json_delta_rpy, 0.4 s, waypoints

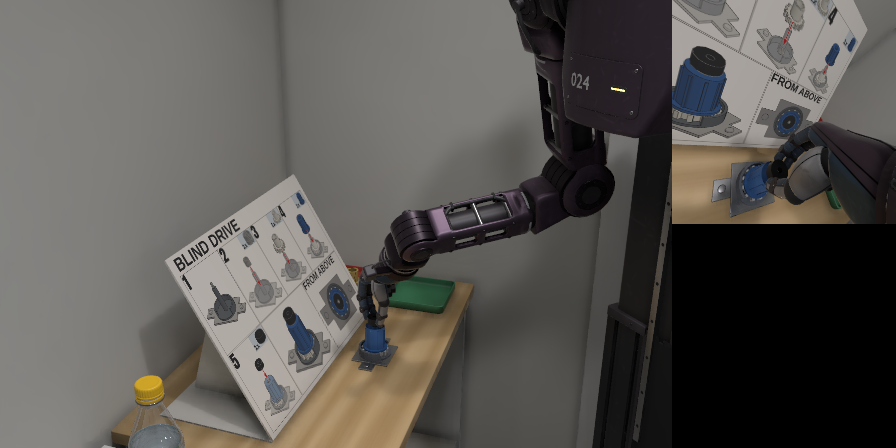R 240 -349 74, 0 1 -100, 9 -100 0, 18, tips 14 23 105, 20 55 105, 5 54 105, -9 36 47, -18 36 43. Base. Camera 728 666 674, -36 -86 -36, -92 39 -2

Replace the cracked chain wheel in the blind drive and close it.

{"arm": {"position": {"x": 0.7, "y": 0.6, "z": -0.4}, "rotation": {"roll": -0.3, "pitch": 0.3, "yaw": -10.1}, "grip": 0.04, "thumb": {"thumb_x": 0.8, "thumb_y": 17.1, "thumb_z": -5.3}, "index": {"index_x": -1.0, "index_y": -8.1, "index_z": -2.0}, "middle": {"middle_x": 0.0, "middle_y": -7.2, "middle_z": -2.0}, "ring": {"ring_x": -0.2, "ring_y": 0.2, "ring_z": -0.4}, "little": {"little_x": 0.4, "little_y": -0.5, "little_z": 0.0}}, "base": {"forward": -0.1, "left": 0.0, "turn_left": 0.0}}
